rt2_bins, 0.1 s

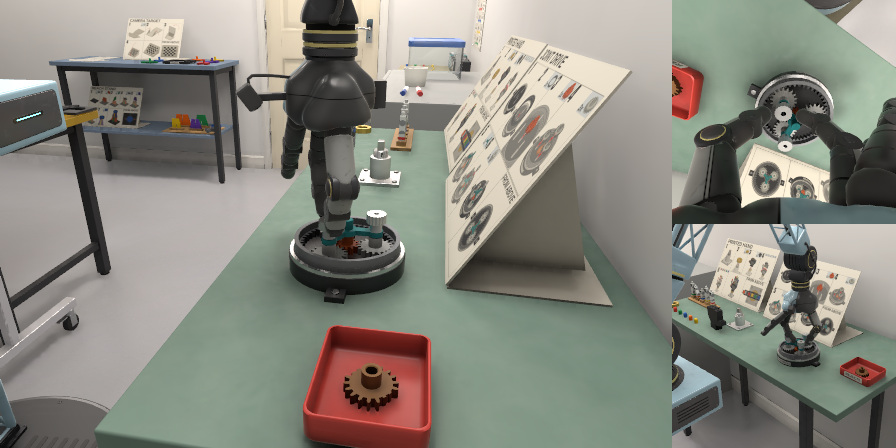R 628 14 93, 0 0 -100, -33 94 0, 33, tips 0 -30 176, 30 125 157, 0 27 178, -30 125 157. Camera 681 -533 313, -7 91 -40, 100 8 1

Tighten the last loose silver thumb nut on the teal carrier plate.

0 128 128 128 129 128 159 200 128 128 128 128 128 128 128 128 128 128 128 128
